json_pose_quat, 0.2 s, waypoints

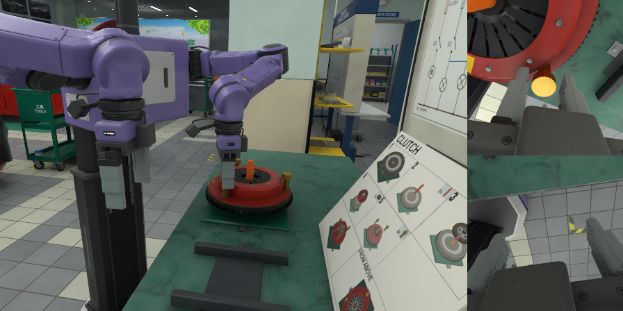R 410 -280 186, 2 1 -100, 49 -87 0, 94. L 415 -5 114, 0 0 -100, 68 -73 0, 39. Base. Camera 823 -564 401, -54 78 -30, 81 58 4
{"right": {"position": [0.410, -0.280, 0.186], "rotation": [0.004, -0.967, -0.255, -0.009], "gripper": 0.094}, "left": {"position": [0.415, -0.005, 0.114], "rotation": [0.002, -0.930, -0.368, 0.000], "gripper": 0.039}, "base": [0.000, 0.000, 0.000]}

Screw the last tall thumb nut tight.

{"left": {"rotation": [0.000, -0.964, -0.265, -0.004], "gripper": 0.023}}
